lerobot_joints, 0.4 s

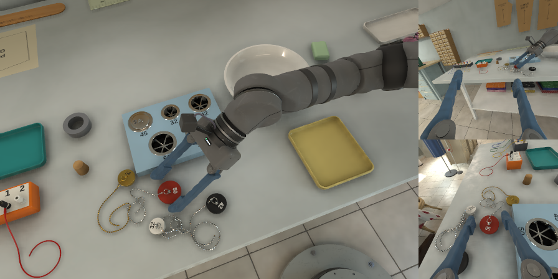R joints 34 32 -43 101 -145 58 -20, 631 -58 25, 55 60 -58, 73 -68 0, 66. L joints -27 53 17 120 135 -30 94, 489 322 147, 77 -64 -7, -61 -70 -35, 124. Camera 472 110 572, 18 -47 -86, -96 -28 -4
{"right_j1.pos": 34.0, "right_j2.pos": 31.6, "right_j3.pos": -42.8, "right_j4.pos": 100.7, "right_j5.pos": -145.5, "right_j6.pos": 58.4, "right_j7.pos": -20.5, "right_grip.pos": 53, "left_j1.pos": -27.2, "left_j2.pos": 52.9, "left_j3.pos": 16.6, "left_j4.pos": 120.0, "left_j5.pos": 135.1, "left_j6.pos": -30.4, "left_j7.pos": 93.8, "left_grip.pos": 100}

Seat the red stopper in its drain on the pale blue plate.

{"right_j1.pos": 33.9, "right_j2.pos": 31.6, "right_j3.pos": -42.8, "right_j4.pos": 100.7, "right_j5.pos": -145.5, "right_j6.pos": 58.3, "right_j7.pos": -20.5, "right_grip.pos": 30, "left_j1.pos": -27.2, "left_j2.pos": 52.9, "left_j3.pos": 16.6, "left_j4.pos": 120.0, "left_j5.pos": 135.1, "left_j6.pos": -30.4, "left_j7.pos": 93.8, "left_grip.pos": 100}
